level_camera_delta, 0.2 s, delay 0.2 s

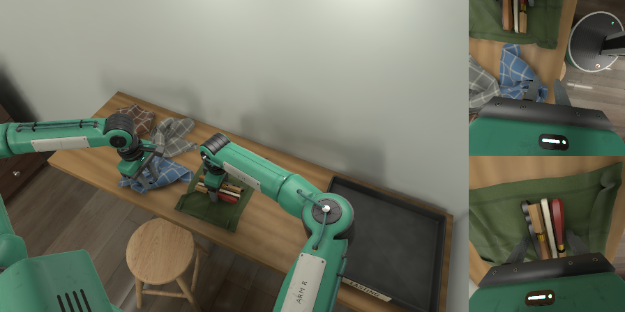R -45 912 546, 2 100 0, -37 0 -93, 79. L -252 825 522, 19 98 -9, -44 0 -90, 31. Base. Camera 927, 0 80 60, 100 0 0

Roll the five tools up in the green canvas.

R499500500500500500494 L500500500 B500500500
